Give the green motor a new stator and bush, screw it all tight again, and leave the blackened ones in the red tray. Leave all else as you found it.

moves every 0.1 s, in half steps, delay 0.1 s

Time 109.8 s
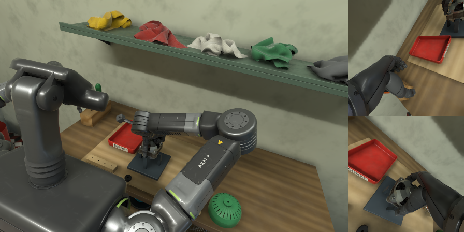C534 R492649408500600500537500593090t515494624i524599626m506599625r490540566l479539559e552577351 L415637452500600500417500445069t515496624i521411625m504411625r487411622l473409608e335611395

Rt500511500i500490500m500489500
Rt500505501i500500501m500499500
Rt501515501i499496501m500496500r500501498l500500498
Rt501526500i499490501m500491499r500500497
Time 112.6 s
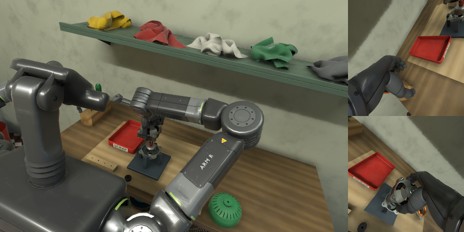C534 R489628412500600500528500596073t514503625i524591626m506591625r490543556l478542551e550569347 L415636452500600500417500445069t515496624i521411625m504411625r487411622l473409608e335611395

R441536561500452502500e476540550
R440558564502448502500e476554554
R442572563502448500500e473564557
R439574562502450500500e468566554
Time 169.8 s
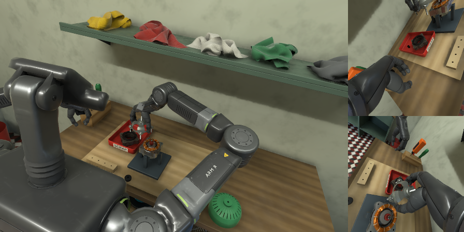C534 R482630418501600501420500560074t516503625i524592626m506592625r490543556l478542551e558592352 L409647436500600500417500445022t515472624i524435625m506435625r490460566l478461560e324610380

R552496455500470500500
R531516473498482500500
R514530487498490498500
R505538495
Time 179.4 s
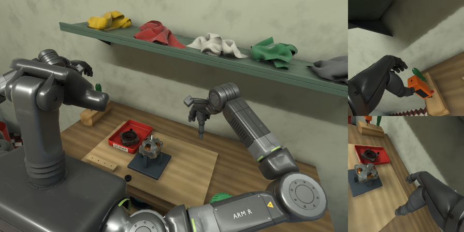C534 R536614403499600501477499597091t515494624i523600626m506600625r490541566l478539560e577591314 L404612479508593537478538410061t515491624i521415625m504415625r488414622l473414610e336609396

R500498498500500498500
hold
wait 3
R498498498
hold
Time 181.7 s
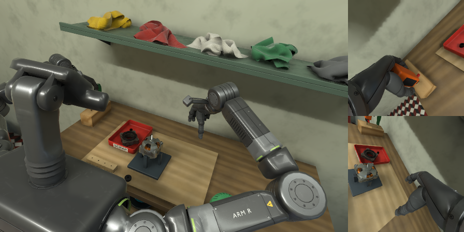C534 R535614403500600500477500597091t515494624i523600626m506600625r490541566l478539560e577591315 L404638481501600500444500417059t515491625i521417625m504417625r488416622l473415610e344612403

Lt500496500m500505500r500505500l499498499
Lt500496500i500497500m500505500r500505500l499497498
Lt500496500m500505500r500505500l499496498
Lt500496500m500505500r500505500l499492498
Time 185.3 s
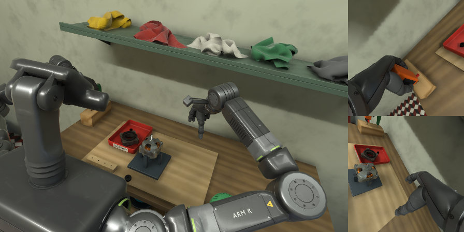C534 R535614403500600500477500597091t515494624i523600626m506600625r490541566l478539560e577591315 L404638481501600500445500417049t515483624i521417625m504422626r488423622l472407608e344612403

Lt500503500i500499500l500497499
Li500503500l499499500
Li500504500l500501501
L500488498l500503501
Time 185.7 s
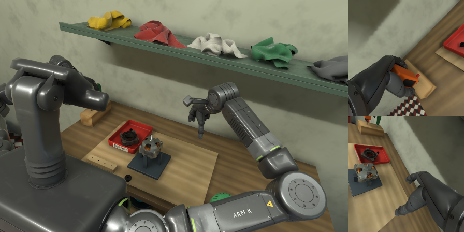C534 R535614403500600500477500597091t515494624i523600626m506600625r490541566l478539560e577591315 L404638481501600500445500417063t515492624i521412625m504415625r488415622l472402606e344612403

L500472498l500503501
L502450498l500503501
L502432498l500503502
L502418498504498499500l500505502e515468511
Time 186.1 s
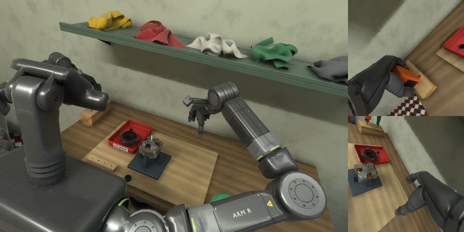C534 R535614403500600500477500597091t515494624i523600626m506600625r490541566l478539560e577591315 L404633481501600500445500417062t515492624i521414625m504415625r488414622l472406607e345611404

L502412500505494497500e514466509
L502420500507492496500l500504501e509472504
L502442500511490494500
L499466496517484492500l500501500
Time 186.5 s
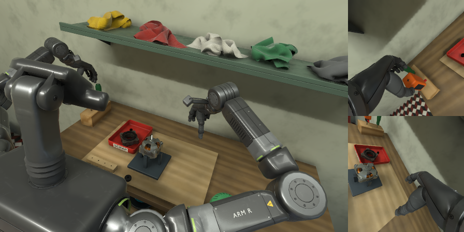C534 R535614403500600500477500597091t515494624i523600626m506600625r490541566l478539560e577591315 L404616482502600503447504415062t515492624i521414625m504415625r488414622l472411609e347605405

L496484491522476489500
L495494485528472486500
L494500481530470488500
L496500480529474490500
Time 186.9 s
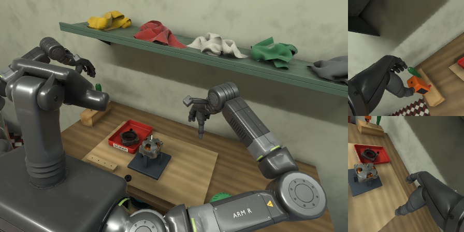C534 R535614403500600500477500597091t515494624i523600626m506600625r490541566l478539560e577591315 L404612481508598519462521410062t515492624i521414625m504415625r488414622l472412609e341606401

L499500486521480492500
L500500492513488495500
hold
hold
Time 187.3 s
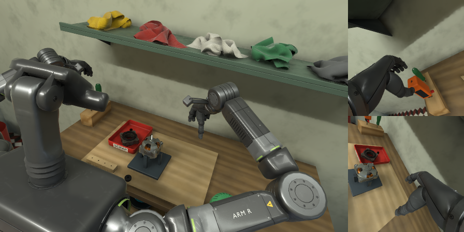C534 R535614403500600500477500597091t515494624i523600626m506600625r490541566l478539560e577591315 L404612479509593536477537410062t515492624i521414625m504415625r488414622l472412609e336608396

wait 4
L500498498
hold
hold
L497500496494506501500
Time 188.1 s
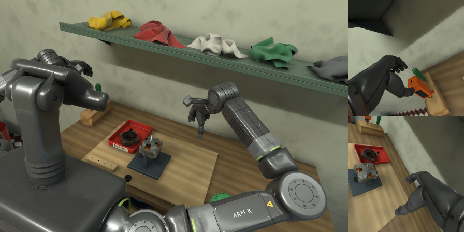C534 R535614403500600500477500597091t515494624i523600626m506600625r490541566l478539560e577591315 L404612479509593536477537410062t515492624i521414625m504415625r488414622l472412609e336608395

L497502495487512505500
L498504500479520506500
L502512508473528510500
L505526515470532512500
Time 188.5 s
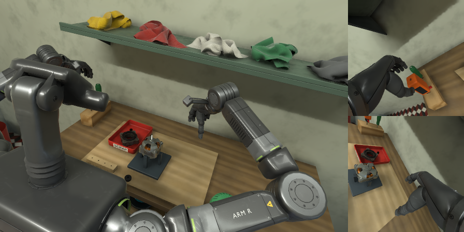C534 R535614403500600500477500597091t515494624i523600626m506600625r490541566l478539560e577591315 L403614479509597524467526409062t515492624i521414625m504415625r488414622l472412609e337608397

L506540517470532514500
L504556511474528513500
L500566502480522512500
L499566496489514508500
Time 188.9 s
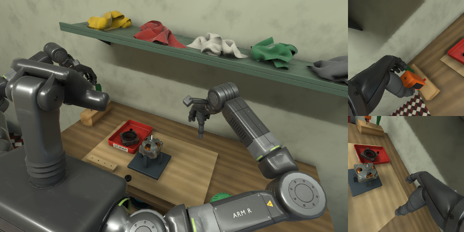C534 R535614404500600500477500597091t515494624i523600626m506600625r490541566l478539560e577591315 L404626481502600501445502417062t515492624i521414625m504415625r488414622l472412609e345608404

L499560496e493516493
L498550498e488510490
L500540498t500496500i500503500m500503500r500503500l500503500
L500522498t500494500i500505500m500505500r500505500l500505500
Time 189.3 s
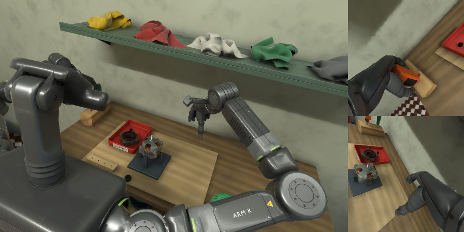C534 R535614403500600500477500597091t515494624i523600626m506600625r490541566l478539560e577591314 L403636481500600500443500418062t515491624i521415625m504415625r488415622l472413609e344611403

Li500505500m500505500l500505500
L500498498t500495500i500499500m500505500r500505500l500505500
Lt500496500i500498500m500505500r500505500l500505500
Lt500496500m500505500r500505500l500505500
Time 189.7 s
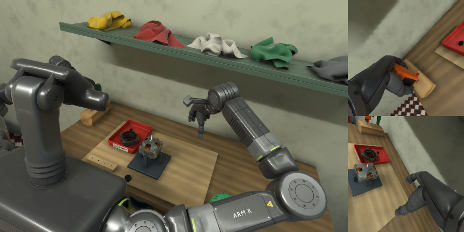C534 R535614403500600500477500597091t515494624i523600626m506600625r490541566l478539560e577591315 L403638481500600500443500418050t515485624i521418625m504421625r488421622l472420609e343611402

Lt500496500m500505500r500505500l500505500
Lm500505500r500505500l500505500
Lt500497500m500505500r500505500l500505500
Lt500497500m500499500r500505500l500505500
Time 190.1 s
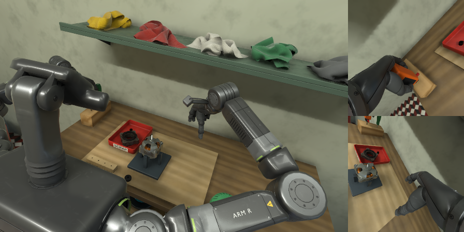C534 R535614403500600500477500597091t515494624i523600626m506600625r490541566l478539560e577591315 L403638481500600500443500418044t515481624i521417625m504426625r488427622l472426609e343612402

Lt501487498i500508500m500504499r500499500l500498500
Lt502472492i500517498m500508497
Lt504461485i500522496m501513496
Li500518496
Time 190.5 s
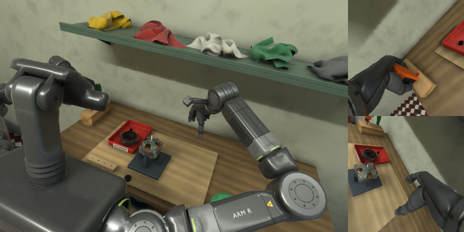C534 R535614403500600500477500597091t515494624i523600626m506600625r490541566l478539560e577591315 L403639481500600500443500418038t515477624i521422625m504427625r488428622l472426609e343612402

L502496498t504461484i499520496m501516495r500503500l500503500
Lm500517495
hold
hold
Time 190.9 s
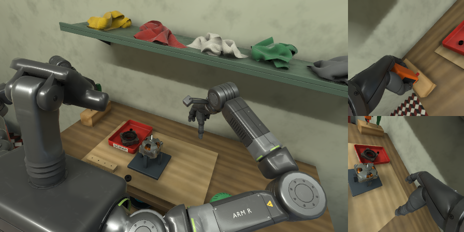C534 R535614403500600500477500597091t515494624i523600626m506600625r490541566l478539560e577591315 L403638481500600500443500418037t515476624i520422625m504427625r488429622l472428609e343611402

Li500520496r500506498
hold
R513498493 L500482498
R534498485 L500456498
R558498474e510512459 L502428498
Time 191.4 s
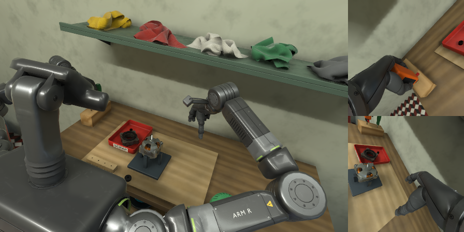C534 R537614403500600500477500597091t515494624i523600626m506600625r490541566l478539560e577592313 L403637481500600500443500418037t516477624i521422625m504427625r487431621l472428609e344611403

R581498465e510512449 L504416497
R590498461 L505422495
R590500463 L509440492500504500500
R576500470 L525456481500510500500
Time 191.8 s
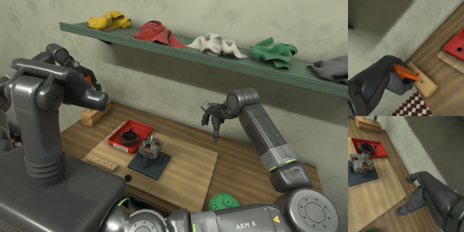C534 R551614397500600500477500597091t515494624i523600626m506600625r490541566l478539560e579594305 L403624481500600500443500418037t516477624i521423625m504427625r487431621l472428609e346607405

R554498477 L548468464500516500500t502461484r500503499
R533498483 L572472444500524500500
R514498491 L592474430500530502500
L601476424500534502500e528488517
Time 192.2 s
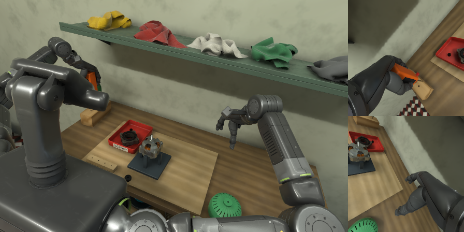C534 R563614393500600500477500597091t515494624i523600626m506600625r490541566l478539560e580597299 L413617474500600500434500425037t516477624i521422625m504427625r487431621l472428609e349605407

L604478421500536500500
L604478421498538500500
L604474419498542500500
L604472421500544500500
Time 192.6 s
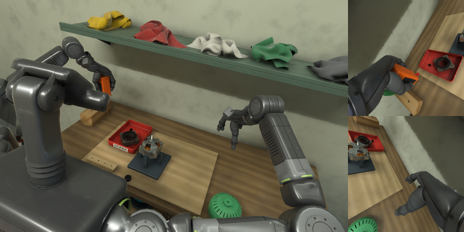C534 R564614392500600500477500597091t515494624i523600626m506600625r490541566l478539560e580597299 L434613458499600500417499444037t516477624i521423625m504427625r487431621l472428609e357603411

L604470421500546500500e571478526
L602468422500544502500
L600466422500540502500
L602466422500538500500
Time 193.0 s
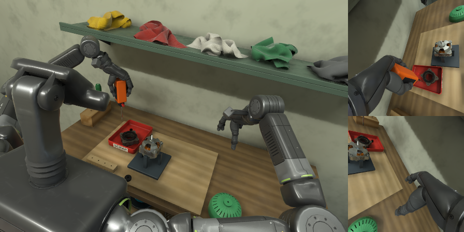C534 R564614392500600500477500597091t515494624i523600626m506600625r490541566l478539560e580597299 L456607442497600501404498474037t516477624i521423625m504427625r487431621l472428609e371599416

L601464424500536500500
L593468428500530500500e587474505
L582474434500526500500t501461484e582474500
L561486451500522500500e563486497
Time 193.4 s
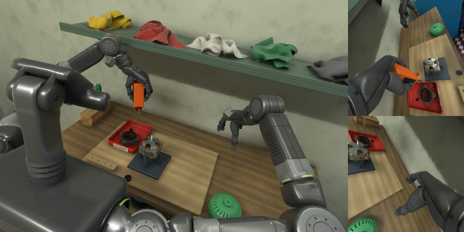C534 R564614392500600500477500597091t515494624i523600626m506600625r490541566l478539560e580597299 L478601427497600501400497499037t516477624i521423625m504427625r487431621l472428609e391594419

L536500468500516498500e536498499
L517516484500508498500
L503532493
L498530498
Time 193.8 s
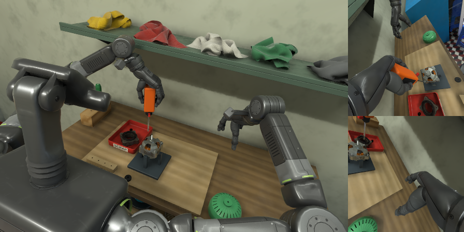C534 R564614392500600500477500597091t515494624i523600626m506600625r490541566l478539560e580597299 L488601419497600502401497511037t514477624i521423625m504427626r487431621l472428609e399592419

L498514498
hold
hold
hold
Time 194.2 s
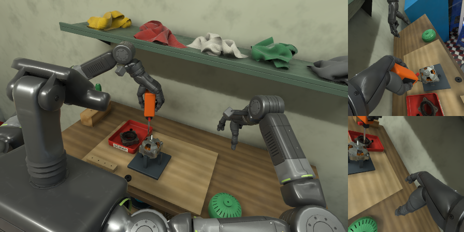C534 R564614392500600500477500597091t515494624i523600626m506600625r490541566l478539560e580597299 L488606419497600502401497511037t514477624i521423625m504427626r487431621l472428609e398595420

hold
hold
R496496501 L494496501
R494496501
hold
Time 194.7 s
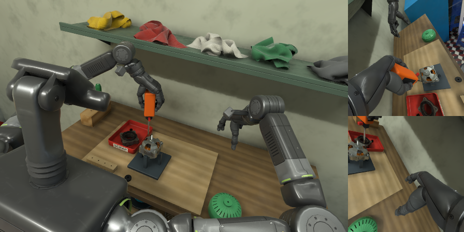C534 R564614393500600500477500597091t515494624i523600626m506600625r490541566l478539560e580597299 L487606419497600502401497511037t514477624i521423625m504427626r487431621l472428609e398595420

L496496499
hold
hold
L499502496502502500500
L500506492
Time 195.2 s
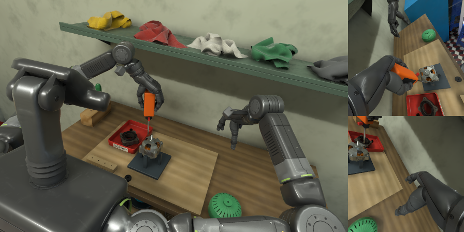C534 R563614393500600500477500597091t515494624i523600626m506600625r490541566l478539560e580597299 L487606419497600502401497511037t514477624i521423625m504427626r487431621l472428609e398595420

L501508494
L499506496
L498504498
hold
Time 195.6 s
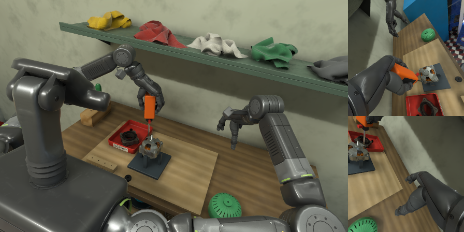C534 R563614393500600500477500597091t515494624i523600626m506600625r490541566l478539560e580597299 L488608419497600502401497512037t514477624i521423625m504427626r487431621l472428609e398597420

hold
L498504498
L498510498
L496516499
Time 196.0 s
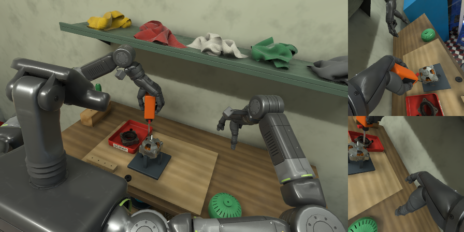C534 R563614393500600500477500597091t515494624i523600626m506600625r490541566l478539560e580597299 L488608418497600503401497512037t514477624i521423625m504427625r487431621l472428609e398597420

L496520501
L496522501t504461484m501517494r501503500
R498498500 Lt506461484i500521496m501514496r501505499
L498520500
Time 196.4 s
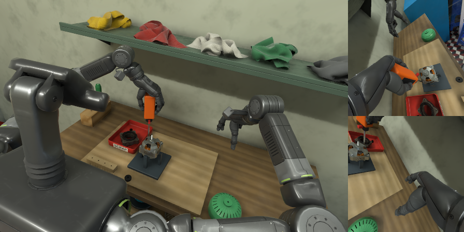C534 R563614392500600500477500597091t515494624i523600626m506600625r490541566l478539560e580596299 L488609418498600503401498512037t514477624i521423625m504427625r487430621l472428609e398597420

hold
L498520500
hold
hold
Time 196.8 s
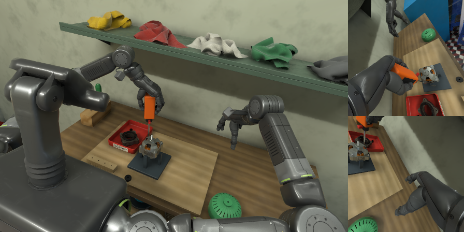C534 R563614392500600500477500597091t515494624i523600626m506600625r490541566l478539560e580597299 L488609418498600503401498512037t515477624i521423625m504427625r488431621l472428609e398597420

hold
hold
hold
hold
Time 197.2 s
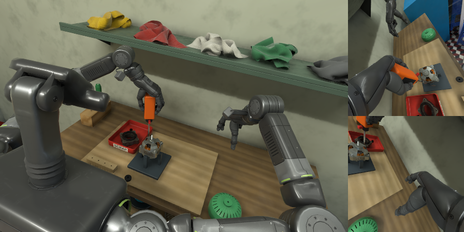C534 R563614392500600500477500597091t515494624i523600626m506600625r490541566l478539560e580597299 L488609418498600503401498512037t515477624i521423625m504427625r488431621l472428609e398598420

hold
hold
hold
hold
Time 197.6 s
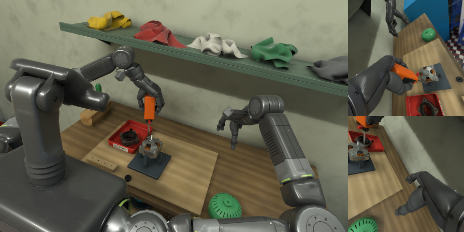C534 R563614392500600500477500597091t515494624i523600626m506600625r490541566l478539560e580597299 L488609418498600503401497512037t515477624i521423625m504427625r488431621l472428609e398598420

hold
hold
hold
hold
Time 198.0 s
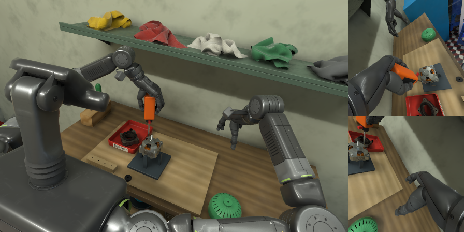C534 R563614392500600500477500597091t515494624i523600626m506600625r490541566l478539560e580597299 L488609419498600503401497512037t515477624i521423625m504427625r488431621l472428609e398598420

hold
hold
hold
Lt502460483i500521495r500502500
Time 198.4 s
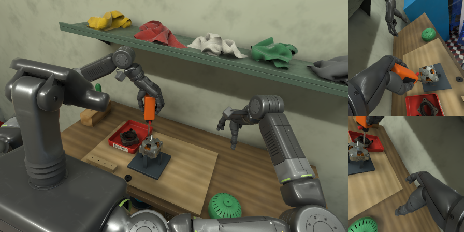C534 R563614393500600500477500597091t515494624i523600626m506600625r490541566l478539560e580597299 L488610419498600503401497511037t518477624i521423625m504428625r488433621l472428609e398598420

Lt500460483i500522495r500499500
hold
Lt496461483
Lr500502500
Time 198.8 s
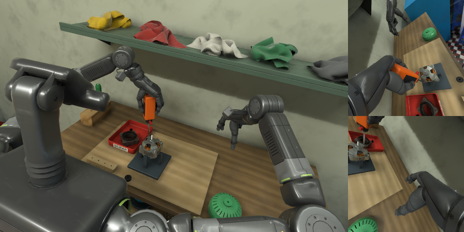C534 R563614393500600500477500597091t515494624i523600626m506600625r490541566l478539560e580597299 L488610419498600503401497510036t523476624i519422625m503429625r488432621l472428609e397598420

Lt492461484r500503500
hold
Lt491461484r500496501
hold
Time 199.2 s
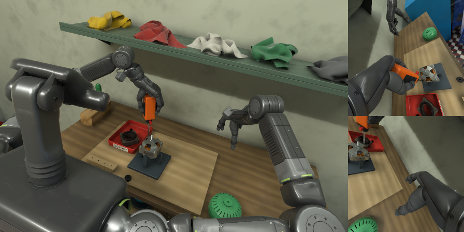C534 R563614392500600500477500597091t515494624i523600626m506600625r490541566l478539560e580597299 L488610419498600503400497509036t523476624i519422625m503429625r488435621l472428609e397598420

Lt490461483
Lt489461483r500502499
Lr500504499
hold
Lt488461483i503524495r500501500
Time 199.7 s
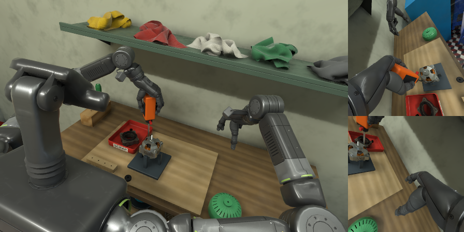C534 R563614392500600500477500597091t515494624i523600626m506600625r490541566l478539560e580597299 L488610419497600503400497509036t522476624i519421625m503429625r488433621l472428609e397598420

Lt488461483r500497501
L497512496498504502500
L497512496498490500500
L499512496498476500500t488461483i502523495m502512496r500500499
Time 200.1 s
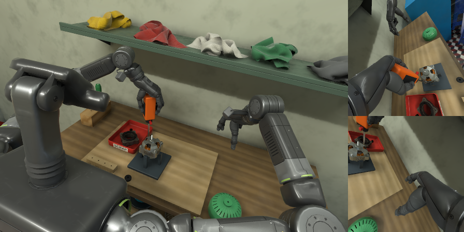C534 R563614392500600500477500597091t515494624i523600626m506600625r490541566l478539560e580597299 L488610419497600503400497509036t521477624i519421625m503429625r488432622l472428609e397597420

L500510498498468500500
L500510500498466502500t491461484r500503499
L500510500498466500500e491486498
L498506500498468500500
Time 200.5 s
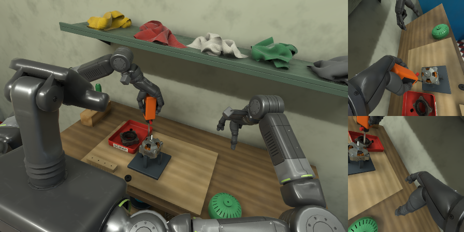C534 R563614392500600500477500597091t515494624i523600626m506600625r490541566l478539560e580597299 L488610418497600502401497486037t512476624i521422625m504426625r488430621l472428609e396595420

L496494499498480502500t499462485i500519496m501516496r500507498
L496480499
L502464498500504500500t504462485i499517496m500516495
L507452496500510500500
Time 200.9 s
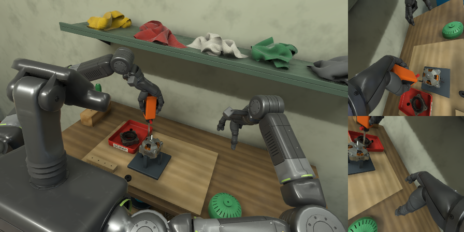C534 R564614393500600500477500597091t515494624i523600626m506600625r490541566l478539560e580597299 L489609419496600501405496470036t507477623i523424625m505426626r487427622l472428609e396592419

L524450495502520498500t511460484i497519495m499516495r501506499
L538484494500528502500
L547498492500534500500
L544500485500536500500
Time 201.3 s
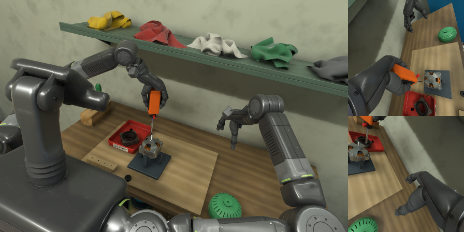C534 R563614392500600501477500597091t515494624i523600626m506600625r490541566l478539560e580597299 L493603418497600502402497482037t510477624i521424625m504426626r487429622l472428609e402590418

L536500474500534500500
L526500470502530500500t505460483m501514495r501505499
L515508474502520498500
L507518484500512498500t503460484i500520496
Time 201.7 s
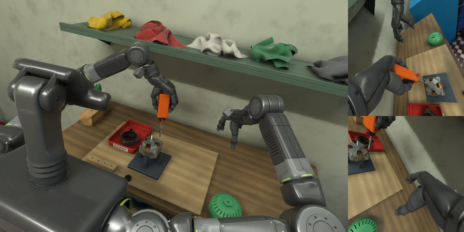C534 R563614393500600500477500597091t515494624i523600626m506600625r490541566l478539560e580597299 L502603414497600503400496507037t512477624i521424625m504427626r487430622l472428609e411591417

L501514494
hold
hold
Lt503460484
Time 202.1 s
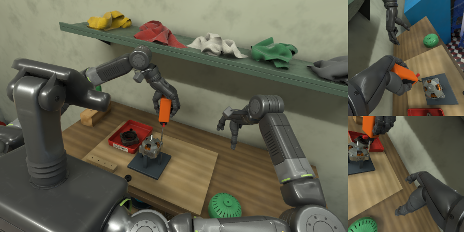C534 R563614393500600500477500597091t515494624i523600626m506600625r490541566l478539560e580597299 L503606412497600503401497512037t511477624i522424625m505426626r487429622l472428609e412594417

hold
hold
L495502497502500500500
L493506495504500497500t503461484
